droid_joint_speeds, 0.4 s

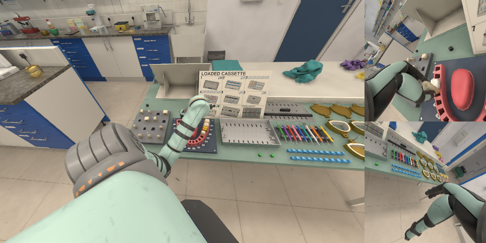R joints 36 -13 18 131 59 -164 56, 439 -225 1040, 0 0 -100, 100 0 0, 81, tips 13 -10 103, 18 89 104, 3 90 105. L joints 14 11 16 115 39 -160 135, 368 439 908, 1 0 -100, 9 -100 0, 9, tips 13 -24 104, 13 -54 105, 6 -37 53. Torso joints 301. Base. Head 52 45. Camera 79 65 1429, 39 55 -74, 78 -62 -5

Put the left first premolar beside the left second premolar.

[0.00, 0.00, 0.00, 0.01, 0.00, 0.00, 0.00, 0.00, 0.000, 0.000, 0.000, 0.000, 0.000, 0.000, 0.000, 0.000, 0.000, 0.43, -0.56, 0.00, -0.47, -0.64, -0.11, 0.48, 1.00, 0.000, 0.000, 0.000, 0.000, 0.000, 0.000, 0.000, 0.000, 0.000, 0.001, 0.000, 0.000, 0.000, 0.00, 0.00]
